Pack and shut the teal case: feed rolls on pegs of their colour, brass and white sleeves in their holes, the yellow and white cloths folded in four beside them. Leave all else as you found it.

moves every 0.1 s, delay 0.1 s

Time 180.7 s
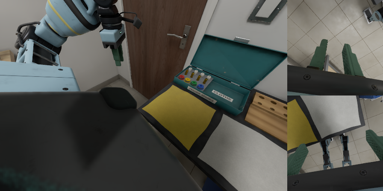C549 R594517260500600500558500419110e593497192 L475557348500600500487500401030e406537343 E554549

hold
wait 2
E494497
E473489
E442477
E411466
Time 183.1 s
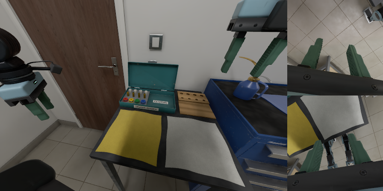C536 R559525306501600500591500459046e599503249 L416564311500600500542500409047e361543270 E520536

R493509501500507500500 L512503504500504500500e502453487
R488515503500511501500 L521505507500508501500
R485521505500514501500 L528509509500511501500
R484522505500515500500 L531512511500512501500
R484522504500516500500 L529513510500511500500
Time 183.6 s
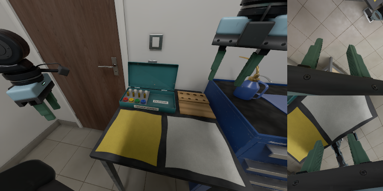C536 R552534308501600500580500440046e598505252 L424567314500600500533500406047e364523267 E520536

R484522504500516500500 L523511507500509499500
R484522505500515501500 L519510506500508499500
R483521505500515501500 L519510506500507499500
R484522504500515500500 L520510507500507499500
R484521504500515500500e493502506 L520510507500508499500
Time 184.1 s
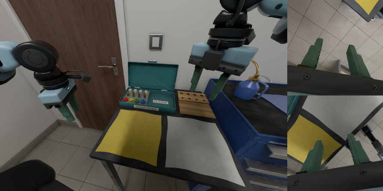C536 R544544310500600500562500421046e595507255 L434572317500600499520499402047e370513273 E520536

R484521505500516501500e493502506 L519510506500508500500
R484521505500516501500 L518510506501507500500
R484523504500515500500 L519510507501507499500
R484522504501515500500 L519509507500507499500
R484521505501515500500 L519509506500507500500
